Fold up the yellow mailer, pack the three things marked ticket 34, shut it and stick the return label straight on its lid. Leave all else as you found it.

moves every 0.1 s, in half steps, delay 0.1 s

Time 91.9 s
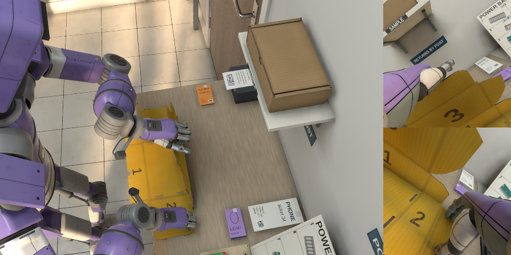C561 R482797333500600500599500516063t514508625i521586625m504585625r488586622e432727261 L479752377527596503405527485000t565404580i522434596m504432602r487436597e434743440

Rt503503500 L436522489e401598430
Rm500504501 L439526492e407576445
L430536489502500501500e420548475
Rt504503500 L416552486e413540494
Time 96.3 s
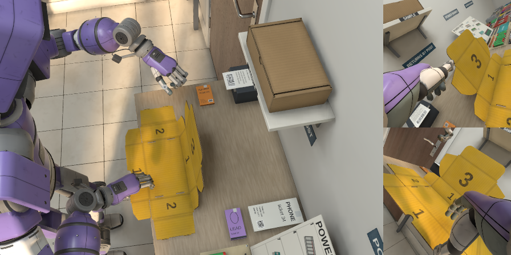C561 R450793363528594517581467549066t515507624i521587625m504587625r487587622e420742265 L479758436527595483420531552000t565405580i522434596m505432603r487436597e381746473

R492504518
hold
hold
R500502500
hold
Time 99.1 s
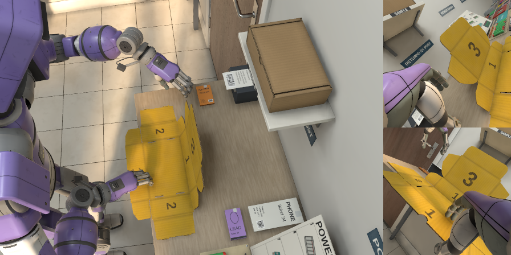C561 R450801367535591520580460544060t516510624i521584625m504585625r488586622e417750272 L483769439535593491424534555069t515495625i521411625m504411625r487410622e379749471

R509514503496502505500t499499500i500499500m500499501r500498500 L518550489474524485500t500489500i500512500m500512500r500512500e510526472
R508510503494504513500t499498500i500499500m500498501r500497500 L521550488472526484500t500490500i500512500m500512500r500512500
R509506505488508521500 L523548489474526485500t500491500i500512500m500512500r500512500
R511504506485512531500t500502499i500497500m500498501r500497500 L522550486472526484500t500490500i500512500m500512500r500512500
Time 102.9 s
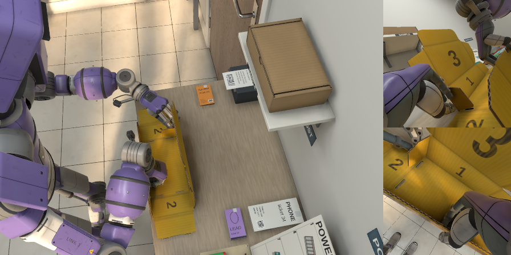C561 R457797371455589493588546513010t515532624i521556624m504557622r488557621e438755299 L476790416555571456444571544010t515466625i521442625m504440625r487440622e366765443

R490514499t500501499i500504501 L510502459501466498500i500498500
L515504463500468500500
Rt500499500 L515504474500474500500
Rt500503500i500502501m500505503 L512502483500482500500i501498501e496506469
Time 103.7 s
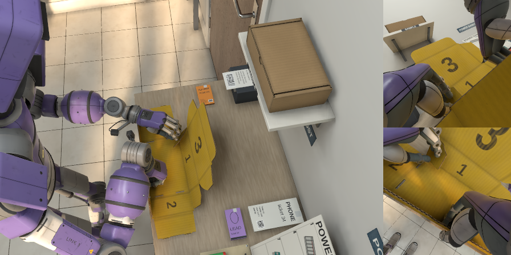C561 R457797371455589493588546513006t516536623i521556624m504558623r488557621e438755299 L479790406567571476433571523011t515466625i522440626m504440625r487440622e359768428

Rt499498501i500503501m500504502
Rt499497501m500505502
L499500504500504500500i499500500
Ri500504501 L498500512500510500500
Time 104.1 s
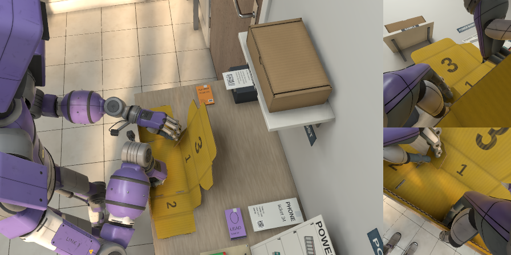C561 R457797371455589493588546513008t515534624i520556624m504557622r488557622e438755299 L479791405567571476433571523011t515466625i522440626m504440625r487440622e359768429

L497498522500520500500
Rt501500500 L496496530500528500500
Rm500505503 L495496539500534500500
L498498542500538500500i500501500
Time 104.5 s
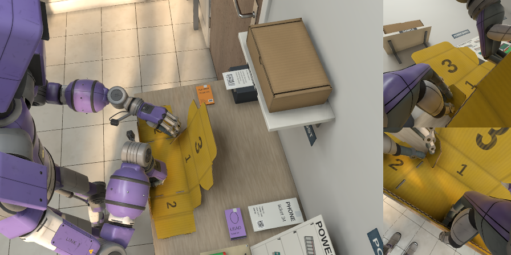C561 R457797371455589493588546513010t515532624i520556624m504558622r488557622e438755299 L478790410562571466438571534011t515466625i521440626m504440625r487440622e361765439

Rt500501500 L502500545500538500500
L502500549498536499500t500502500i500498500m500498500r500498500
L483500549497526501500t500508500i500492500m500492500r500492500
L459502547495516502500t500513500i500487500m500487500r500490499
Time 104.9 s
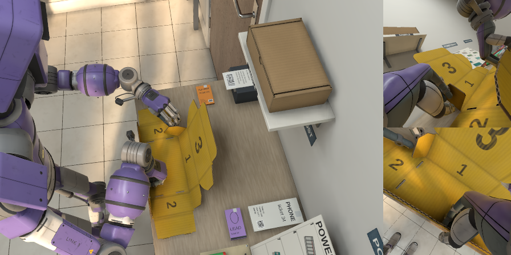C561 R457797371455589493588546513011t515531624i520557624m504558623r488557622e438755299 L477790419552570451449571548012t515467625i521440626m504439625r487439622e369763449

L426504536492500506500t500515500i500486500m500486500r500486500
L403504530489488507500r500490500
L389504523489480507500
L394500514492480506500e385468471
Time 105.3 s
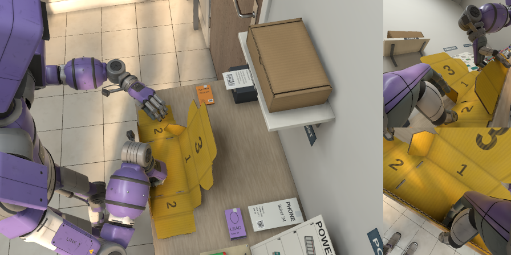C561 R457797371455589493588546513011t515531624i520557624m504558623r488557622e438755299 L461790426550569448445572543042t515482625i521425626m504424625r487424622e359760451

L422486475505484504500e399464474
L454474438518488502500
L496476425519494500500
L531486441513502498500
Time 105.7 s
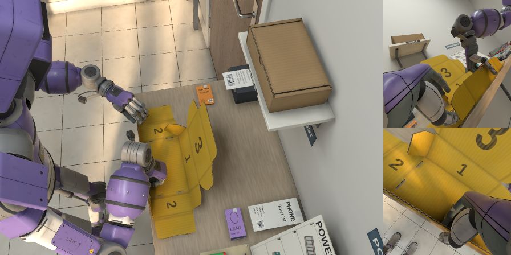C561 R457797371455589493588546513011t515531624i520557624m504558623r488557622e438755299 L447787419554573458439568541044t515483625i521424626m504424625r487423622e339753445

L556496466505518498500
L562500485503530499500
L560500485500538500500t500499500
L549502474500540500500
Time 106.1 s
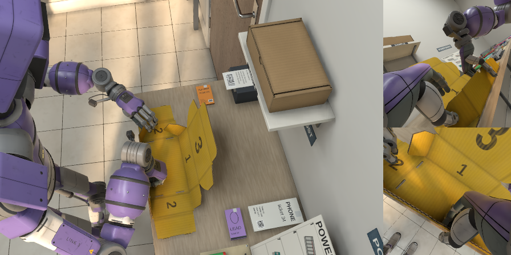C561 R457797371455589493588546513011t515531624i520557624m504558623r488557622e438755299 L457786413549574454447567552045t515484625i521424626m504424625r487423622e348756450

L534500469500540500500t500498499
L523500470500538500500
L515500469500538500500
L510500465500538500500t499498500
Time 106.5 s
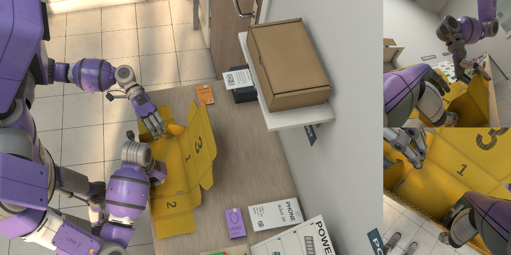C561 R457797372455589493588546513011t515531624i520557624m504558623r488557622e438755299 L463787406534574442463567564044t516483624i521424626m504424625r487423622e367759456

L504498463500540500500t499498500
L498500463500538500500
L492500468499536502500t500498500
L489500471499534502500t500498500
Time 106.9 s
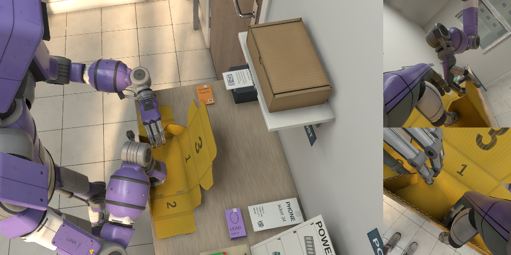C561 R457797371455589493588546513011t515531624i520557624m504558623r488557622e438755299 L463786399517574435482567572044t515483624i521424626m504424625r487423622e380760456

L493500478500524500500
L494500485500514500500
L499500497500502500500
L504500508500492500500
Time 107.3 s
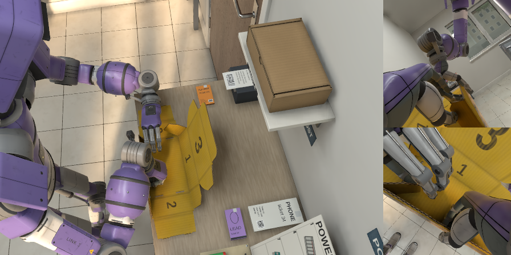C561 R457797371455589493588546513011t515531624i520557624m504558623r488557622e438755299 L461786395507574433493567574043t514482624i521424626m504424625r487423622e388760455

L508500520500480500500t501499500
L510500527500470500500
L507500534500462500500e445496513
L504502537500460500500
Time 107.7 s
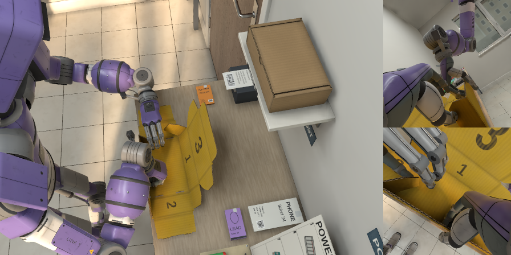C561 R457797371455589493588546513011t515531624i520557624m504558623r488557622e438755299 L463786399517574435482567572043t515482624i521424626m504424625r487423622e383760456

L499502540500458500500t501500500
L493502538500458500500
L488500536500458500500t500501500
L481502536498460499500t500503500i500497500m500498500r500497500
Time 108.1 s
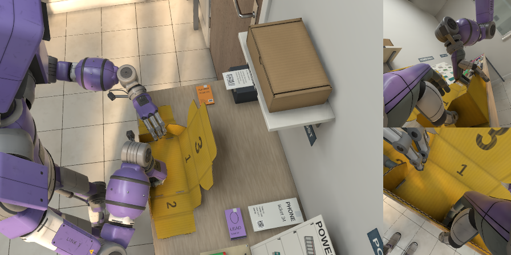C561 R457797371455589493588546513011t515531624i520557624m504558623r488557622e438755299 L463786407535574443461567563043t515482624i521424626m504424625r487423622e369759457

L465508547495464502500t500506500i500494500m500494500r500494500
L449514563490468505500t500506500
L436516577487472506500
L429518584488480504500m500499500
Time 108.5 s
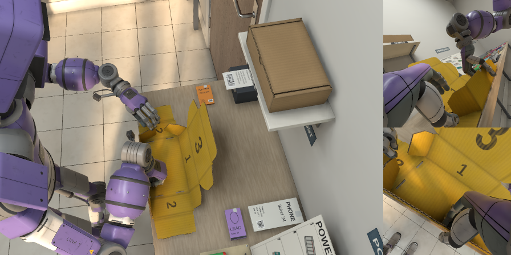C561 R457797371455589493588546513011t515531624i520557624m504558623r488557622e438755299 L455788418547573450446568548054t515487624i521419626m504418625r487418622e352757453

L436508571497500501500
L450496546508516496500t500502500i500498500m500498500r500498500
L471492516511516493500t500505500i500494500m500495500r500494500e489480520
L489496490510504491500t500505500m500495500r500495500
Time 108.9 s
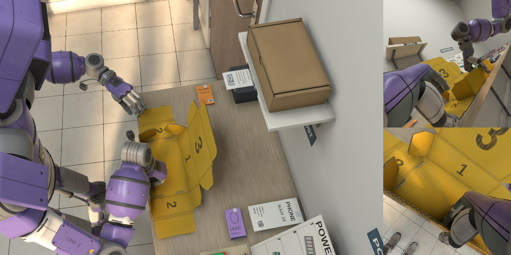C561 R457797372455589493588546513011t515531624i520557624m504558623r488557622e438755299 L443788430547573450446569549057t515489624i521417626m504417625r487417622e342752452

L505502468503486491500
L512508460496470492500
L515510456494464494500
L515508461494466494500
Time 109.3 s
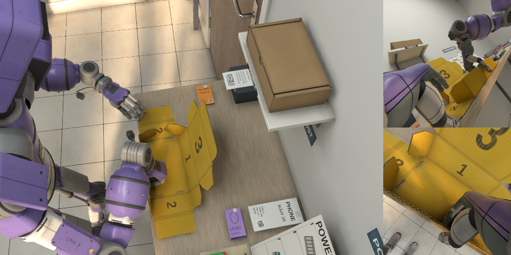C561 R457797371455589493588546513011t515531624i520557624m504558623r488557622e438755299 L444789424557570457444571542065t515493624i521413626m504413625r487412622e338753445

L512506472496476494500
L508504482498484495500
L504502493499492497500
hold
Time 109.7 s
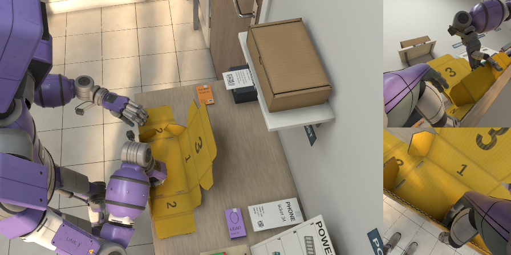C561 R457797371455589493588546513011t515531624i520557624m504558623r488557622e438755299 L447790419566567465441575531065t515493624i521413626m504413625r487412622e335756431

hold
hold
R490508499500496506500
R494500500499496508500
R501490503498496512500
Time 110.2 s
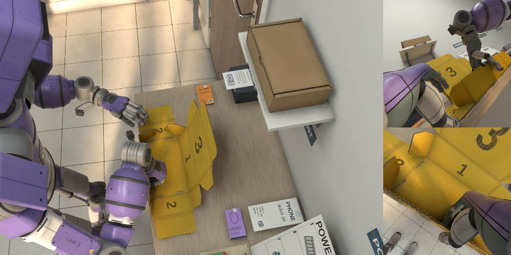C561 R457797371454589492587546514012t515531624i520558624m504559624r488557622e438755299 L447790419566567465441575531065t515493624i521413626m504413625r487412622e334756430

R513482505498496518500e526486515
R528474505496498524500e538480524
R536470506494498530500e547470529
R532472505496500530500e549464525
